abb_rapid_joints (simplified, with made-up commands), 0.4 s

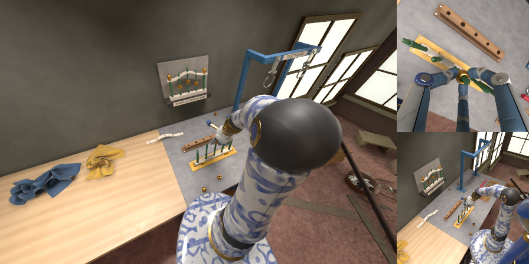R joints 10 2 -10 132 31 30 28, 444 -79 171, 39 12 -91, 29 -96 0, 20, tips 0 -18 146, 16 9 146, -15 9 146. Torso joints 503. Base. Camera 18 132 728, 67 -17 -72, -24 -97 0
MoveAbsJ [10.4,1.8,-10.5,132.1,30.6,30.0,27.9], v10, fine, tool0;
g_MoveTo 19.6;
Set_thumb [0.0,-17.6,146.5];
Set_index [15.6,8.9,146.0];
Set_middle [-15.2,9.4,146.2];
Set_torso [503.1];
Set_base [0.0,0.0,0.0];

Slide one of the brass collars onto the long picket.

MoveAbsJ [12.8,8.3,-8.4,135.7,44.7,22.5,12.8], v150, fine, tool0;
g_MoveTo 4.7;
Set_thumb [0.0,-8.1,142.7];
Set_index [6.4,2.1,141.0];
Set_middle [-5.2,1.7,140.3];
